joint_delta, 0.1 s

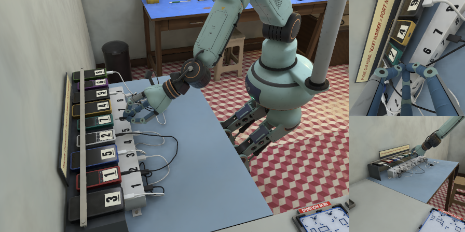R joints -33 35 90 -98 36 -60, 642 277 117, 82 -10 -56, -55 6 -83, 3, tips 0 -12 148, 9 1 146, -8 2 146. Torso joints 203. Base. Camera 659 923 672, -18 -73 -66, -97 25 0

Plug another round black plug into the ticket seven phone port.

R502502498490498504497t500502499i492498496m506497496 B500500500
